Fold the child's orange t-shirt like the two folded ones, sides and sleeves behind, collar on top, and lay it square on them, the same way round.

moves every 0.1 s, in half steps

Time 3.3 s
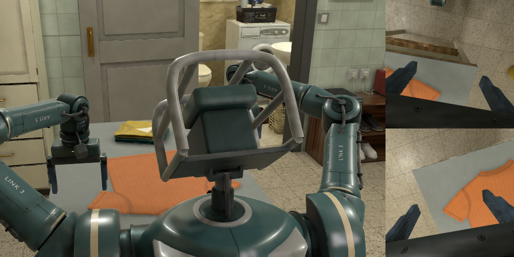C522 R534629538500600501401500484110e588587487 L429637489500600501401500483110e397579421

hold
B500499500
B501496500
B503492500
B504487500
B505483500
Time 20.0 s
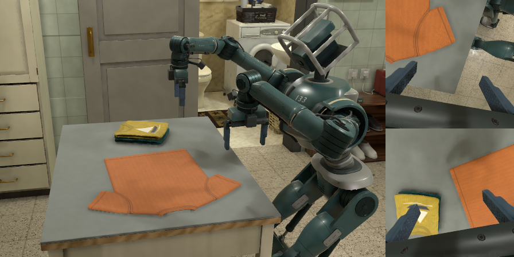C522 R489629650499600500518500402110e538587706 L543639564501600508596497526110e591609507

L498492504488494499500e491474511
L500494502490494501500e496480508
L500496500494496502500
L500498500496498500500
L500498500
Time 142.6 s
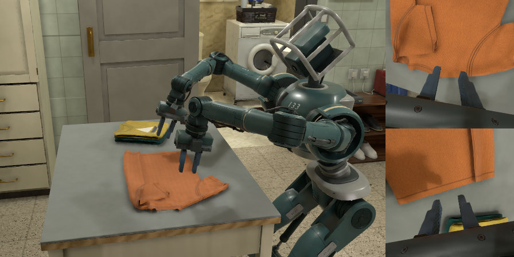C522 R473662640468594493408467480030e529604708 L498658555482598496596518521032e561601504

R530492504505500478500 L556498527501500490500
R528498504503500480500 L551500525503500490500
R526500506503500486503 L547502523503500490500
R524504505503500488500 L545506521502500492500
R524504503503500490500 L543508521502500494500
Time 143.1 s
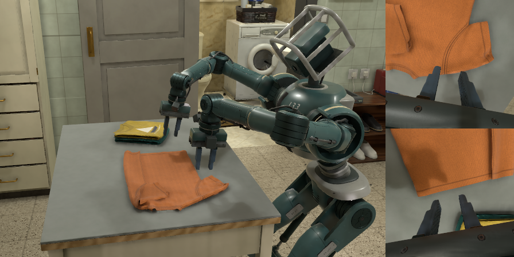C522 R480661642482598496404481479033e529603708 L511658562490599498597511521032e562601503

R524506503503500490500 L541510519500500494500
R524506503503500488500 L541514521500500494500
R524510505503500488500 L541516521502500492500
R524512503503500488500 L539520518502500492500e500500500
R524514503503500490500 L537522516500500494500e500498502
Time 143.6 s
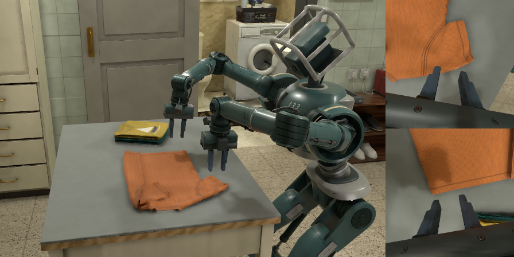C522 R486664642492600498403492479033e529604708 L522662567495600499598505521032e562601502

R522516503503500490500 L537524516500500494500
R522518503503500488500 L535524516502500492500
R522520503503500488500 L533526514502500492500
R516516503 L523520509
R508506502500500496500
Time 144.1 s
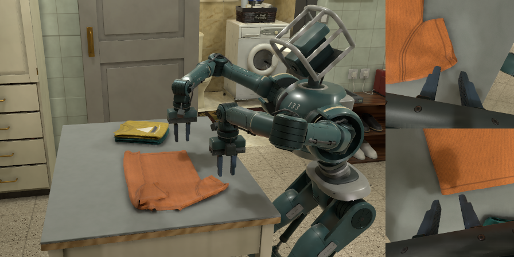C522 R491668643500600500402500479033e528606708 L529668570500600500598500521032e562603503

L502502502
R498500498500500500500 L500500500
L500500500
R502512496e498496496 L500512500
R506530494 L500528502
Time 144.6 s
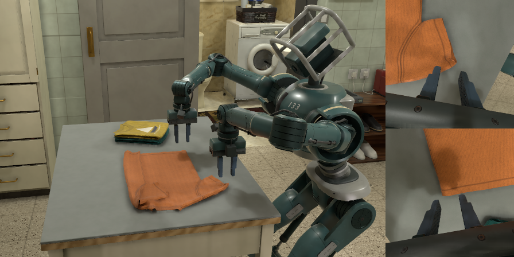C522 R492670643500600500402500479033e528606708 L530670570500600500598500521032e561603503

R506538492 L500538502
R507538490 L500538502
R504532492 L500530502
R502524494 L500524502
R502518498 L500518500
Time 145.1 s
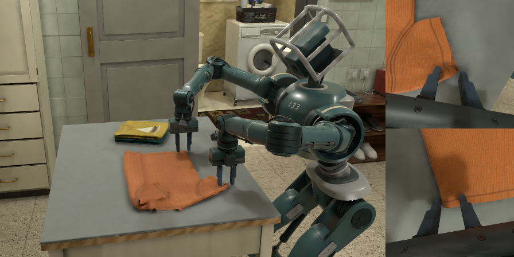C522 R493678641500600500402500479033e526609706 L529678571500600500598500521032e559607503

R502512498 L500514500
R500508500 L500510500
R500506500 L500508500
R500506500 L500506500
R500506500 L500506500
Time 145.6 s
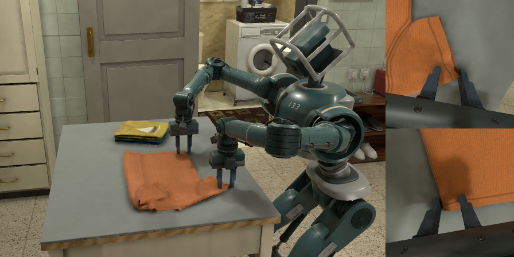C522 R493680641500600500402500479033e526610706 L529680571500600500598500521032e559608503

hold
R500506500 L500504500
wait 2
R498504500500500498495 L498504500500500498492
R496504500500500498489 L496504500500500498490
L498504500500500498493
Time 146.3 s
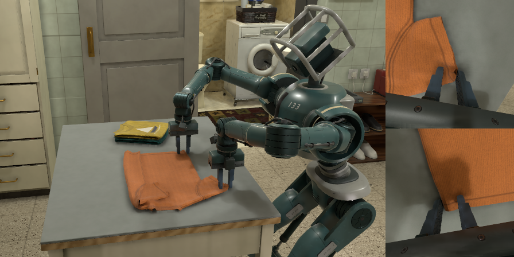C522 R492680641500600500402500479023e526610706 L529680570500600500598500521023e558608503

R498504500500500500490 L498504500500500498490
R498504500500500500490 L498504500500500498494
R498506500500500498496 L498504498500500498497
R496504500 L496504498
R496504500500500498495 L496504498500500500494
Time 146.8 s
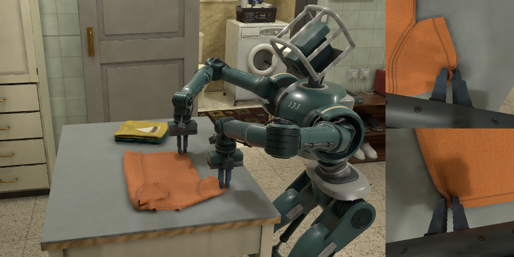C522 R492680640500600500402500479010e526610706 L528680570500600500598500521010e558609503

R496506500500500500495 L496504498500500500495
R496506500 L498504500
R494506500 L496504500
L494504498
R496506500
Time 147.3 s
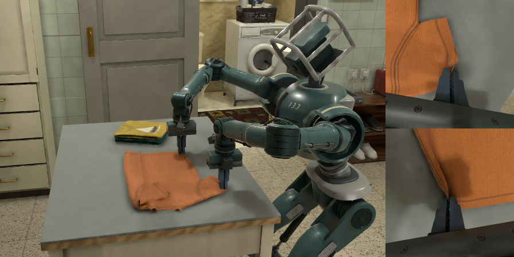C522 R491680640500600500402500479003e525610705 L527680570500600500598500521003e558609503

hold
R496506500
hold
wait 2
R500496500 L498496500
R502490500 L502488500
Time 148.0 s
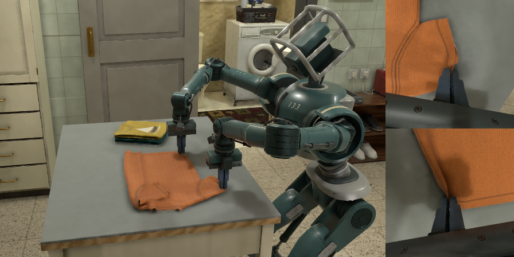C522 R491679640500600500402500479003e525610705 L527680570500600500598500521003e558609503

R504484502 L506484500
R510484503 L510482501
R514488505 L514484503500500498500e506484498
R520490505 L520486505
R528492506 L526488508500500496500
